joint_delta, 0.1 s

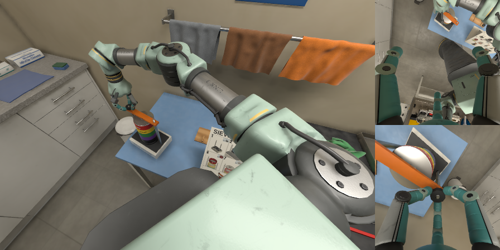R joints 93 3 -104 44 -109 99 156, 642 -51 1067, 0 0 -100, 83 56 0, 27, tips 0 -21 147, 18 11 147, -19 11 147. L joints 146 -3 -133 33 -98 163 -133, 478 70 1532, 0 0 -100, 0 -100 0, 142, tips 0 82 147, 71 -41 147, -71 -41 147. Torso joints 503. Base. Head -32 52. Camera 92 -40 1531, 52 -33 -79, -53 -85 0

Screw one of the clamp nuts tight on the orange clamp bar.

R500500500500500500500504t500497500i502501500m498501500 B500500500
